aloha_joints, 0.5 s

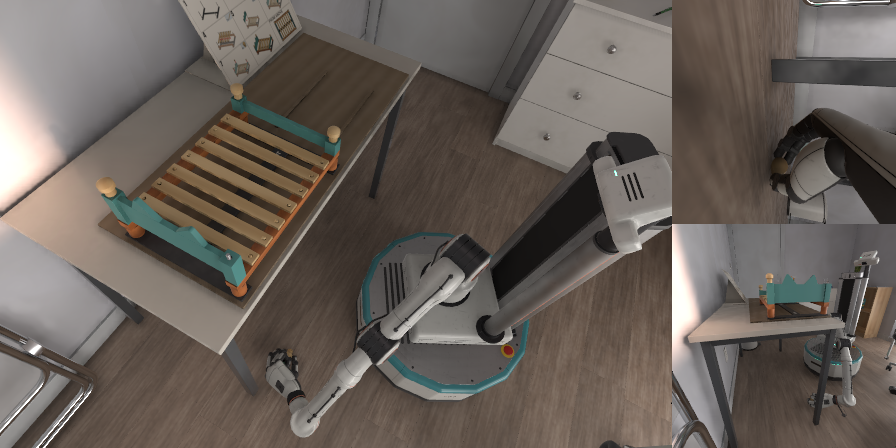R joints -41 105 40 -94 96 56, 588 157 25, -20 -80 -57, 94 -32 13, 25, tips 21 41 177, 34 88 179, 9 88 178, -14 58 87, -30 57 79. Torso joints 32. Base. Camera 519 535 1617, -6 -54 -84, -100 0 8
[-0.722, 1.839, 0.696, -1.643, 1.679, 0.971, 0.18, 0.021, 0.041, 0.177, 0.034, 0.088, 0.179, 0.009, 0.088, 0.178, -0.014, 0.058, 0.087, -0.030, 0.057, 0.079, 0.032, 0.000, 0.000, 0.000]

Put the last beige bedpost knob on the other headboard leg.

[-0.719, 1.802, 0.742, -1.642, 1.672, 0.979, 0.07, 0.022, 0.046, 0.175, 0.034, 0.082, 0.178, 0.009, 0.087, 0.178, -0.014, 0.058, 0.087, -0.030, 0.057, 0.078, 0.032, 0.000, 0.000, 0.000]
